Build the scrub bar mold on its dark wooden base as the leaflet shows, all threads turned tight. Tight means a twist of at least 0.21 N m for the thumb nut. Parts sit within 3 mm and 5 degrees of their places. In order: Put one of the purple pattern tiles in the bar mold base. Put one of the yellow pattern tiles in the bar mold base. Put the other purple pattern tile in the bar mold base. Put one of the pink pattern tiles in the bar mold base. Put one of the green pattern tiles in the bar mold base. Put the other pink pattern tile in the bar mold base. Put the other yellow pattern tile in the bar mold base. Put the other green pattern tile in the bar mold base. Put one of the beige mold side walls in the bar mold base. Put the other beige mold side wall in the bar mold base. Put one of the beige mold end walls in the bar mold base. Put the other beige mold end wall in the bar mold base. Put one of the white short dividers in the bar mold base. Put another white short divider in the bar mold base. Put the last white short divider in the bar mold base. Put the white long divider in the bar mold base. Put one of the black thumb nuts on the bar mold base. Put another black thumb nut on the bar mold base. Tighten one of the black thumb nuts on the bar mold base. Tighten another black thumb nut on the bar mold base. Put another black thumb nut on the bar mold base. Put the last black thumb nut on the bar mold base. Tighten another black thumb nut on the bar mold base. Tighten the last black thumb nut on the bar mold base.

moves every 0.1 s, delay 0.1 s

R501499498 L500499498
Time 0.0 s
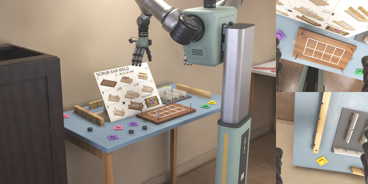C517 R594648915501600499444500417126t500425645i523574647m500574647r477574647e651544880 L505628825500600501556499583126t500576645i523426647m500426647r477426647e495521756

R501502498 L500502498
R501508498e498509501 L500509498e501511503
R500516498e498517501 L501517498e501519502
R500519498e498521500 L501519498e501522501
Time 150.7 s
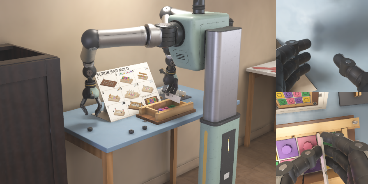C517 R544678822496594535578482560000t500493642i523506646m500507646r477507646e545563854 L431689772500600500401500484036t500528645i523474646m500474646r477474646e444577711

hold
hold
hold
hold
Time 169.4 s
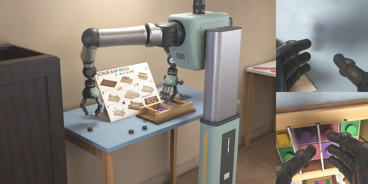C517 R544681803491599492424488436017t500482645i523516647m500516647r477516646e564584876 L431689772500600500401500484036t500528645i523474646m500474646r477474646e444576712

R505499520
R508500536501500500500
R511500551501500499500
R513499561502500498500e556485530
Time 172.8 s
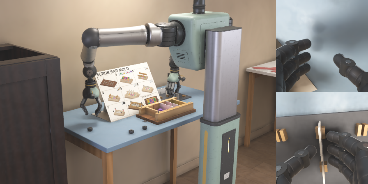C517 R559696881500600500425500434017t500482645i523516647m500516647r477516646e618580895 L431689772500600500401500484036t500528645i523474646m500474646r477474646e444576712

Rt500502500i500498500m500498500r500499500
Rt500505500i500495500m500494500r500496500
Ri500495500
Rt500505500i500495500m500494500r500496501
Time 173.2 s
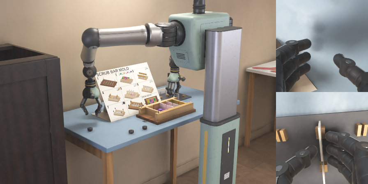C517 R559696881500600500425500434009t500485645i523513647m500512647r477513646e618580895 L431689772500600500401500484036t500528645i523474646m500474646r477474646e444576712

Rt500505500i500495500m500494500r500496500
Rt500505500i500495500m500494500r500495500
Rt500505500i500494500m500495500r500494500
Rt500501500m500498499r500495500
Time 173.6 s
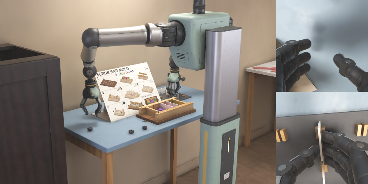C517 R559696881500600500425500434000t500489645i523508647m500507648r477508647e618580895 L431689772500600500401500484036t500528645i523474646m500474646r477474646e444576712

Rt500505498i500497499m500495498r500498499
Rt500517491i500491495m500489495r500493496
Rt500528483i500486492m500484492r500488493
Rt500530481i500484492m500482491r500486493
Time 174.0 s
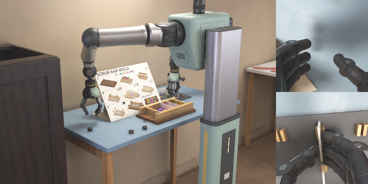C517 R559696881500600500425500434000t500490645i523506647m500506647r477506646e618580895 L431689772500600500401500484036t500528645i523474646m500474646r477474646e444576712

R501498499i500484492r500486493
R502488499e499492500
R501475498e503484501
R499462491e504479500
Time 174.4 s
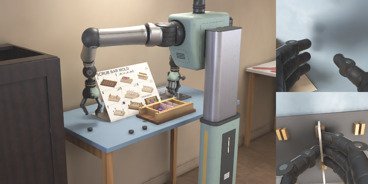C517 R559691881500600500425500434000t500492644i523506646m500506647r477506646e619576895 L431689772500600500401500484036t500528645i523474646m500474646r477474646e444576712

R495455479499500500500e501479500
R490461463498500500500e490482500
R486473449497500500500e475488499
R484484442497500500500e463495497
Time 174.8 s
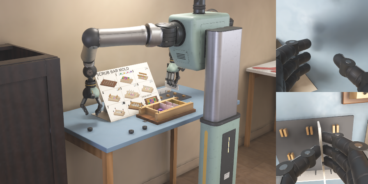C517 R556676870499600498425498434000t500492644i523506646m500506647r477506646e619570895 L431689772500600500401500484036t500528645i523474646m500474646r477474646e444576712

R483492439497500500500e456502495
R483497438497500500500e452504493
R483499438497500501500e449505489
R484500438496500501500
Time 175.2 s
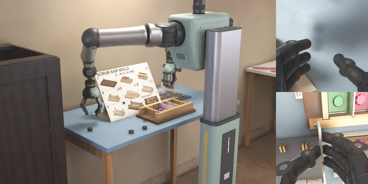C517 R548673844499600494425496434000t500492644i523506646m500506647r477506646e600569893 L431689772500600500401500484036t500528645i523474646m500474646r477474646e444576712

R484499438496500501500
R484500439497500501500
R484501439497500501500
R484503440497501501500e450512466
